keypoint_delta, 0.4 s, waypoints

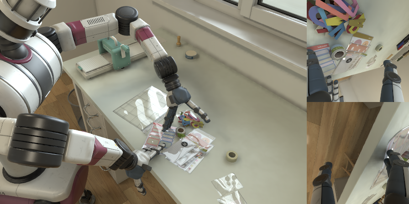R -42 854 610, 40 85 34, 35 -48 80, 126, tips 0 -76 145, 23 77 145, 0 74 147, -23 103 129. L 109 770 764, 36 76 -54, 81 -54 -23, 126, tips 0 76 145, 23 -102 130, 0 -101 130, -23 -101 130. Camera 835, -2 65 76, 100 3 0

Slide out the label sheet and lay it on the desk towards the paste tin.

R499504498499498496496509492t500501500i500470508m500500500r500500500 L501503501499497499502499500t500500500i500497497m500500500r500500500
